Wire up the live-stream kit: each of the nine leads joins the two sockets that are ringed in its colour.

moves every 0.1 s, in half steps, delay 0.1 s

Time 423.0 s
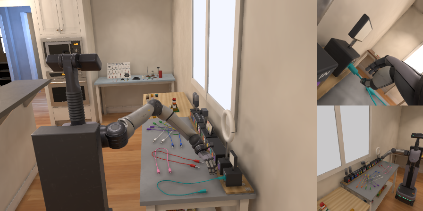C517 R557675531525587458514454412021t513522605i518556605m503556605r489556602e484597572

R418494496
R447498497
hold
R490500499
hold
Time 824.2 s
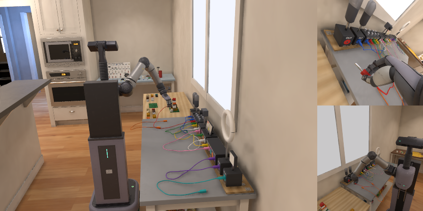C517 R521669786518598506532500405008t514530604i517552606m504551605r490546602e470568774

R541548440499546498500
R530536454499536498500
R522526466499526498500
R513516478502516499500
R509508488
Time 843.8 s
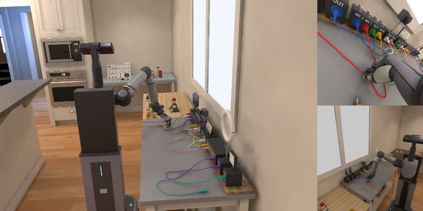C517 R514692731512598515578500437000t513534605i519542605m504537604r489540603e472579722

R502496496t499481499i499522500m500524502r498526501
R502496496t500479499i500523499r501517499
R503494493501500502500i499515497m500515500
R501494495503500505500t500494500i500506499r501505498
R501490497508500509500
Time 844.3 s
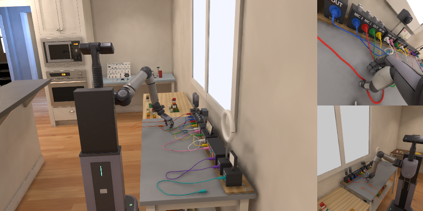C517 R515691730511598516578501437039t513513604i518565605m503564605r489563602e473578721

R499476498513504513500m500501500
R496460500515510517500
R484446508513526513500
R473442514506542506500
R467454515496550498500
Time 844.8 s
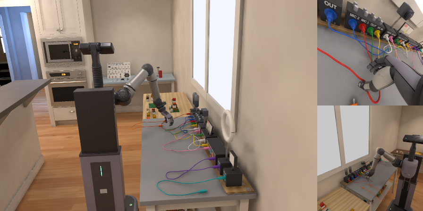C517 R513683732505597523569513429039t513513605i518565605m503565605r489565602e476571712

R467468515490548495500
R474482511489538493500
R482488509490526495500
R489492504493516497500
R492494502496508498500
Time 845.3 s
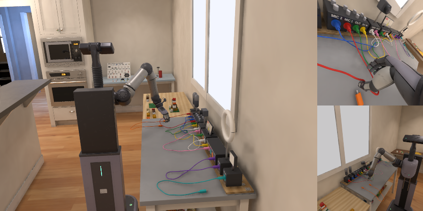C517 R509679734514598514549506413039t513513605i518565605m503565605r489566602e474571713

hold
hold
hold
R515512493497486502500
R534526487493468504500
R551544481489452504500
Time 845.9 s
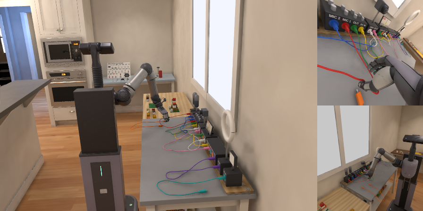C517 R509680733514598513551504414039t513513605i518565605m503565605r489566602e475572714

R557552478486444504500
R544554483489456502500
R526548489494472501500
R510536494
R503524498
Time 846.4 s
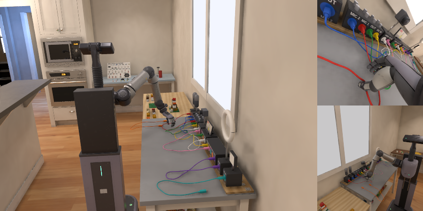C517 R519690730508599509574500433039t513513605i518565605m503565605r489566602e478580717

R499512498
hold
hold
hold
R492498507
R488498514
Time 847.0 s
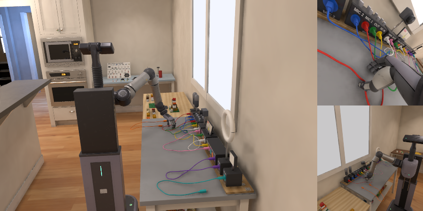C517 R519693730508599509574500433039t513513605i518565605m503565605r489566602e478581718

R483496522
R480496526
R479496527
R479496527e487502513
R485496521
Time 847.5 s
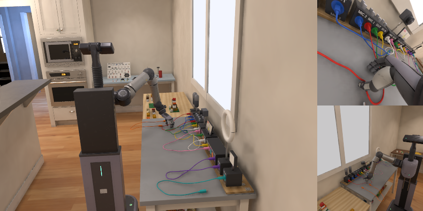C517 R515692735508599509574500433039t513513605i518565605m503565605r489566602e477581720

R488496514
R492484507504502502500
R491468505508508505500
R483452503508526502500
R472444503508542498500
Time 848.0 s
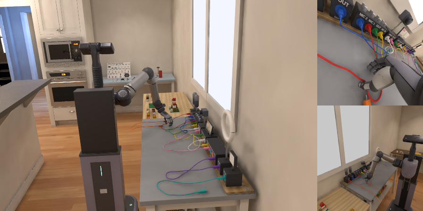C517 R513688738507599512571504430039t513513605i518565605m503565605r489566602e476578718

R467450503505550492500
R467462503500548488500
R476476503498538489500
R482486501498528492500
R488490500498516497500
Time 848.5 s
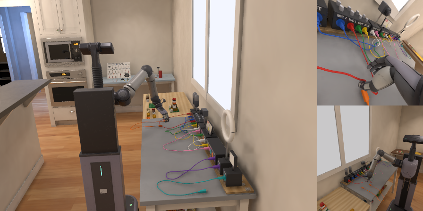C517 R508681738516598509546501411039t513513605i518565605m503565605r489566602e474575718

R493494500499508498500
R496496500499504498500
R497498499
hold
hold
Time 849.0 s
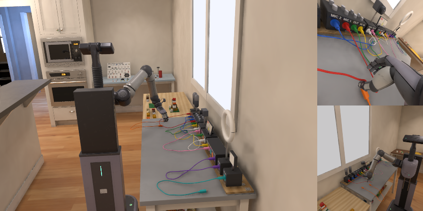C517 R507680738518598508543500410039t513513605i518565605m503565605r489566602e473575718

R503502489499500503500t500492500i500508500m500508500r500508500
R510506478499500505500t500484500i500517500m500517500r500516500
R520512467497500507500t500484500i500516500m500516500
R528518462497500507500r500510500
R533524457500500507500
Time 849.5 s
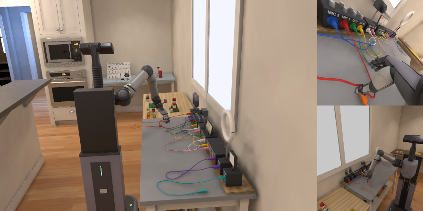C517 R509682735515599507543500410071t513498605i518581606m503581605r489580602e475576717

R534530459502500508500
R529530459502500508500
R525528464504500507500
R519522470
R512518474504500502500
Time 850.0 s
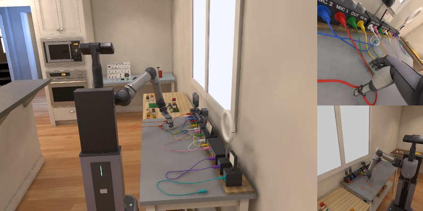C517 R516688726509599508543504410075t513495605i518583605m503583605r489583602e482579712

R505510481e503504498
R499506482t500501500e498498501
R489500478503500501500
R482498471504500502500
R473494463508500505500
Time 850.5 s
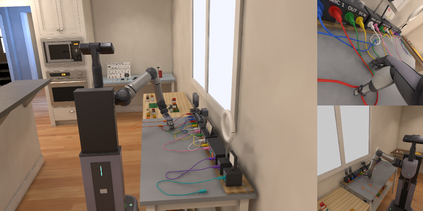C517 R516690722508599511543506410075t514495605i518583605m503583605r489583602e482578712

R466490460510500505500
R460488456512500504500t496502500
R454486455510500505500t492504500
R453484461510500505500t496502500
R455482468509500504500
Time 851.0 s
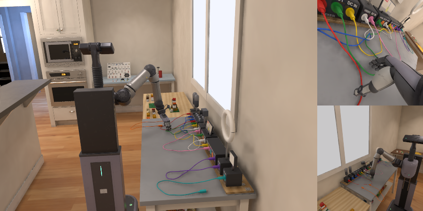C517 R508688714505598518542515410073t512497604i518583605m503583605r489583602e480571708

R455480476508502502500t501499500
R455476480504504500500
R458472488500508496500
R464472494496510493500
R470476497494510494500
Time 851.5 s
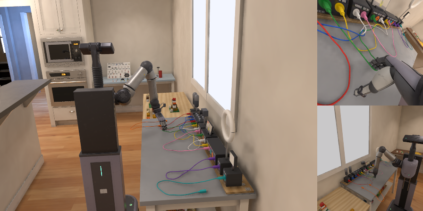C517 R501683711507598521540517410075t513496604i518584605m503583605r492583602e473565707

R476482498i499499500r498500500
Ri499498500r495499500
R484494496m499499500
R485496495498504501500r493499500
R485498495i499497501m498498500r492499500
hold
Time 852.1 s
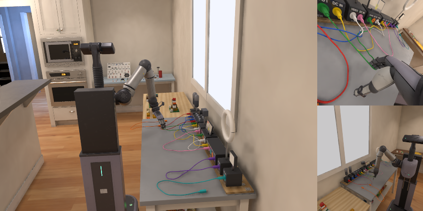C517 R499681711509598519539514409076t513496604i518584605m504583605r494583602e471564707

Rr491499501
Rm498498500r491499501
Ri499496500r490498500
R491502496499506503500
R503508501500508504500m498498500r489499500
R517516506499508505500
R531522509500508507500i501498501
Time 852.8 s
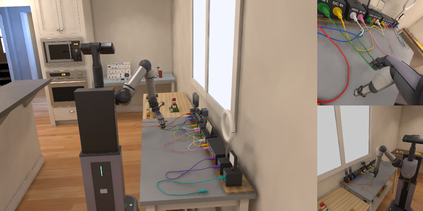C517 R500682712508598519538515409074t513496604i516582605m502583605r491582602e474565707

R542524515501508509500m500499500r492500500
R550524517502508508500m501500500
R556522515504508507500i501500500m502501500r498501500
R558518512504506507500i501502500r501501500
R552504509502506503500r505501500
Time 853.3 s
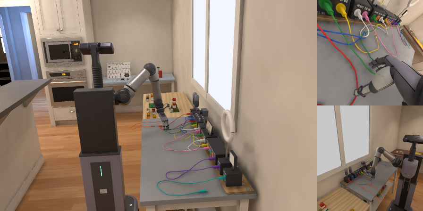C517 R509687715504598520533518407073t513496604i517580606m503582605r482582602e483572703

R544482506499508498500
R528466504493508492500r505500500
R513460506491508489500r503500500
R501464509489506490500
R495472508492506491500e478488518
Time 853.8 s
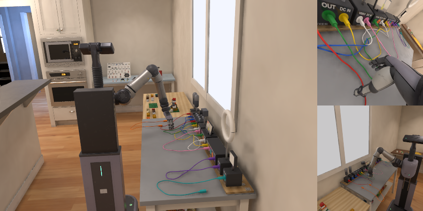C517 R517683716506598518528515405074t513496604i518582606m504582605r489583602e484572701

R496480505494504494500
hold
R498494501499502498500
hold
hold
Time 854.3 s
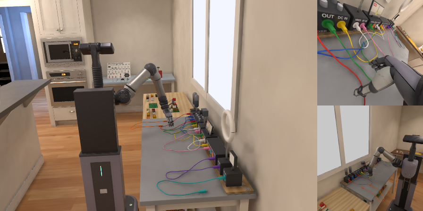C517 R517680717511599513526510404074t513496604i518582606m504582605r489583602e481570703

hold
R480494517496506498500t500505500i500497499m500496500r500496500
R457490537495516496500t500513500i500490499m500488500r500489500
R427486565491528493500t500512500i500489500m500488500r500489500
R406490584490536495500t500512500i500488500m500488500r500489500
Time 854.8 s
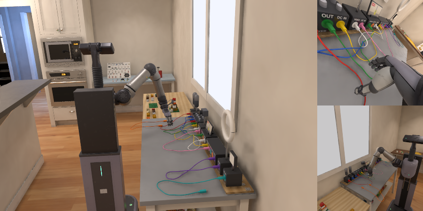C517 R513679720513599511521508403059t513504605i518575605m504575605r489576602e479571707

R403498587490538495500t500512500i500487500m500488500r500488500
R412506579490534495500t500511500i500488500m500488500r500488500
R431510560492526495500t500510500m500495500r500489500
R449510543495518499500t500503500i500495500m500495500r500494500
R467506527497512499500t500503500i500497500
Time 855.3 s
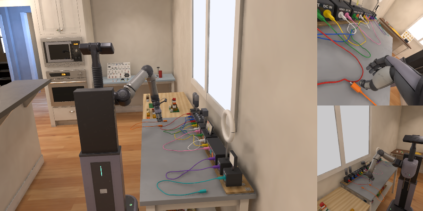C517 R496679736519598500498501400027t513520605i518559605m504560605r489558602e474577719

R479504515m500499500
R489500509500504500500t500507498i500495499m500498499
R493500504t500502500i500498500m500499500e492500507
Rt500506498i500496499m500497499
Rt500498500i500502500m500500501
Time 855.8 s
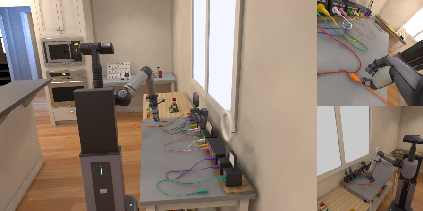C517 R492680739519598498493500400019t513524604i518554605m504556605r489557602e472578721

hold
Rt500497501m500501500
hold
R497498499
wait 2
R499520498500496500500
R500542500500492500500
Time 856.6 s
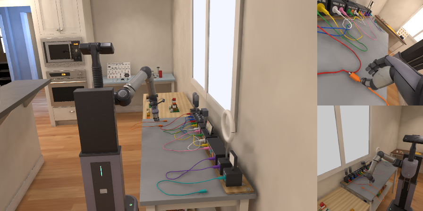C517 R492680739519598498493500400021t513523604i518556605m504556605r489557602e472579722

R500554500500492500500
R500550500502494499500
R499540498502496499500
R499530498
R503520498
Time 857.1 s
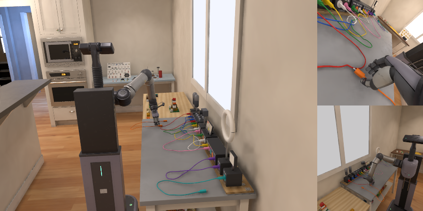C517 R493690739519598500498500400021t513523604i518556605m504556605r489557602e472585725

R509512499
R513506499
R515502498
R515500498
R511498498
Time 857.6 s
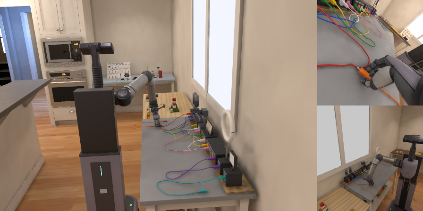C517 R495692739519598500498500400021t513523604i518556605m504556605r489557602e474587725

R506500499
R500500500
hold
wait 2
Rt500505500i500496500m500496500r500494500
R497500499
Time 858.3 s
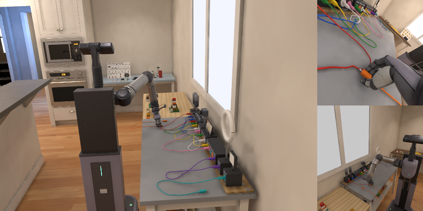C517 R496693739519598500498500400021t513523604i518556605m504556605r489557602e474588725

Ri500496500m500496500r500494500
Rt500504500i500496500m500496500r500494500
R499498498i500496500m500496500r500494500
R500494500t499500500i499500500m499500500r500496500
R500486500t500508497i499497498m500499499
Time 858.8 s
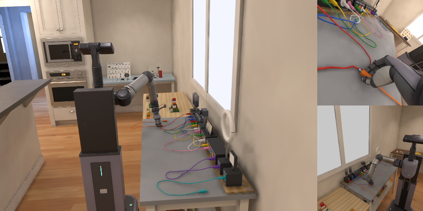C517 R496693739519598500498500400011t513527605i518551606m504551605r489547603e474587725

R499476498t501516494i499492497m500497498
R499458498t502521492i500489496m501495498
R498446497t502518493m500494498r500498499
R497456499i500488496r501497498
R497474499t502519493
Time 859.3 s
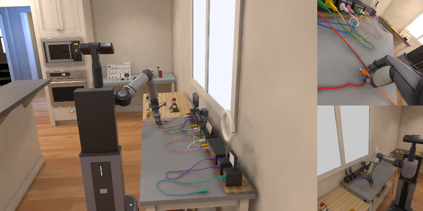C517 R496686739519598500498500400009t513530604i518551605m503551605r489547602e474582722

Rt501519492r501497499
Ri499488496r500498499
hold
hold
R498470497t502524489i499484494m501492497r500497499
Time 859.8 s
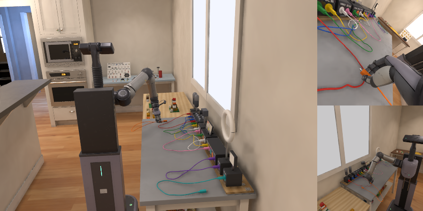C517 R496684739519598500498500400008t514530604i518552605m503551605r490546602e474581722

R503442489t502525488i499483493e493458476
R513426455
R524428416499498498500i500483493
R535436383
R539444371
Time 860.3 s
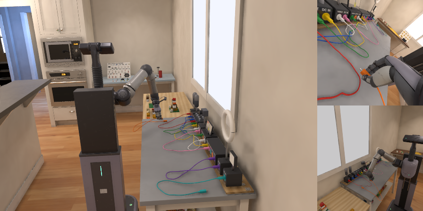C517 R499673731519598500499500400008t514530604i517551605m504550605r489545602e474569711

R541448366498498501500e493436415
R541452366498496501500e471438436
R542454365e450444460
R545458366e442454481
R550468365502498499500e452470494
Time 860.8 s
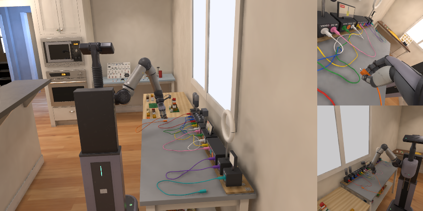C517 R508663703519598500501500400008t514530604i517551605m504550605r489545602e468556698

R555478367e474484499
R563492369503498498500e504500495
R571508373504498500500e532516495
R577526379506496499500e557532489
R583540385506498499500e576544475
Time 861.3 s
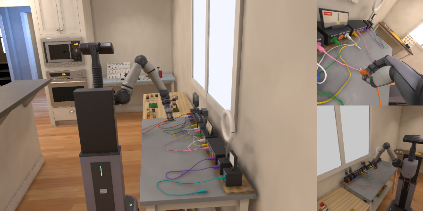C517 R519660678519598503502503400008t514530604i517551605m504550605r489545602e467555697

R585554393509498499500e589554463
R585564400509498499500e594564458
R576562412509498499500e583566455
R565556426508498498500
R549542445
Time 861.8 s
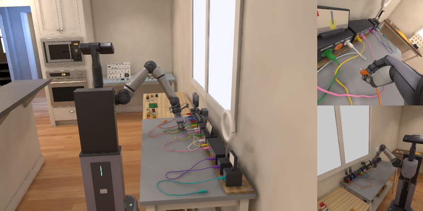C517 R538672655518598511504510401008t514530604i517551605m504550605r489545602e487568687

R535530461503500498500
R522518475502500499500e524526486
R513512487e516518495
R508506493e508512502
Re504508500
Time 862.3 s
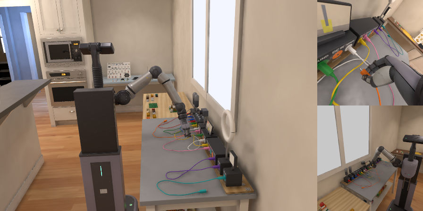C517 R545678648519597513504513401008t514530604i517551605m504550605r489545602e492573683

hold
hold
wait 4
R498498504
hold
hold
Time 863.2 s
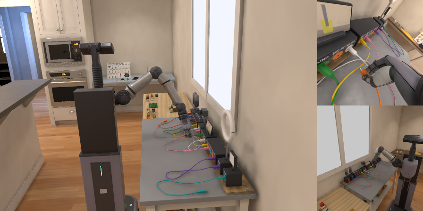C517 R545678648519597513504512401008t514530604i517551605m504550605r489545602e492574684

hold
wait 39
R516506500503494498500
R535512500505488497500
R557520501508482493500
R568522501508480493500
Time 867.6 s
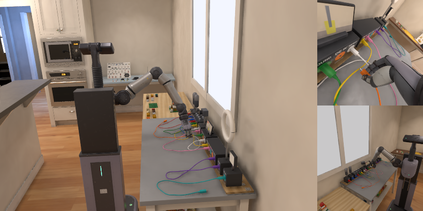C517 R549679648519597516508514401008t514530604i517551605m504550605r489545602e494576681

R565516503506484494500
R553510503504490495500
R537502503
R524500502
hold
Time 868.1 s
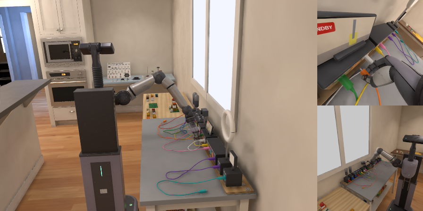C517 R561682649521596521517517403008t514530604i517551605m504550605r489545602e497582680

hold
hold
R498498501500498500500
hold
hold
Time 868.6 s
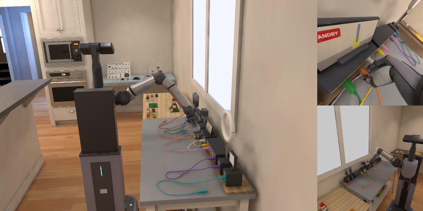C517 R562682649521596521518517403008t514530604i517551605m504550605r489545602e498583680

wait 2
R498498501
R501496502
R505496501498500501500
R508496502
R511498503
R512498504
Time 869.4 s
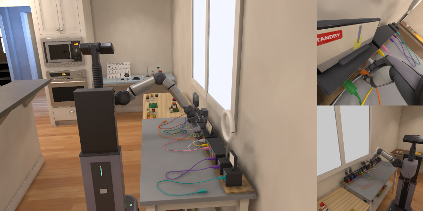C517 R563682649520596521518517403008t514530604i517551605m504550605r489545602e498584679

R515496505
R516496507
R519496508
R521498508
R524496509501500497500
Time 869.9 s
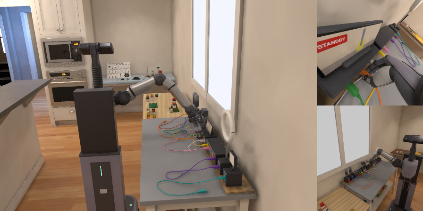C517 R564682649519596520517517403008t513530604i517552605m503550605r489545602e499585679

R525496511
R523496512
R526496512
R530496515
R533496515
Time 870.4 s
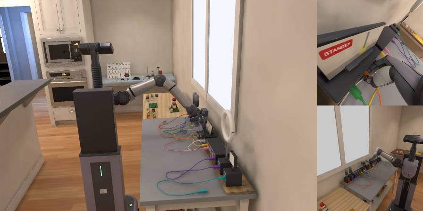C517 R566682649519596520517517403008t510531603i517552605m503551605r489546602e500587679

R534496517
R538496517
R505504504500500500500
hold
hold
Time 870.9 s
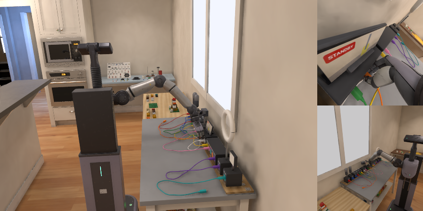C517 R567682649518596519516517403008t509531603i517552605m503551606r489546602e500588679

hold
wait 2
R509504507t505524489i500484494
R510504505t502511497i500493498m500496499r500499499
Rt500499500i500501500m500501500r500501500
R508504505t500499500i500502500m500502500r500502500
